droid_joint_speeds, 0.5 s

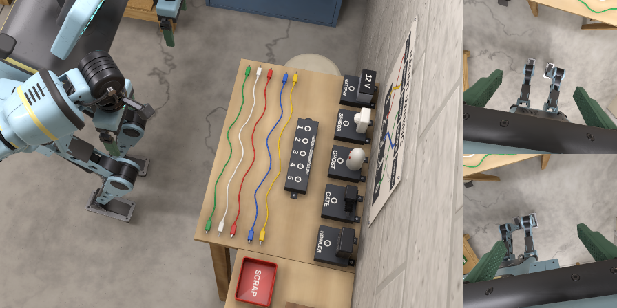R joints 29 136 41 111 146 -98 44, 336 -272 334, 0 0 -100, 0 -100 0, 110. L joints 154 27 -79 110 127 -102 90, 357 83 268, 0 0 -100, 0 -100 0, 110. Torso joints 341. Base. Camera 714 -785 1412, -11 42 -90, 98 22 -2

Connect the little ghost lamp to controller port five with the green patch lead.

[0.01, 0.01, 0.01, 0.00, 0.01, 0.00, 0.01, 0.00, 0.00, 0.01, 0.01, 0.02, 0.00, 0.00, 0.00, 0.00, 0.000, 0.194, -0.140, -0.024]
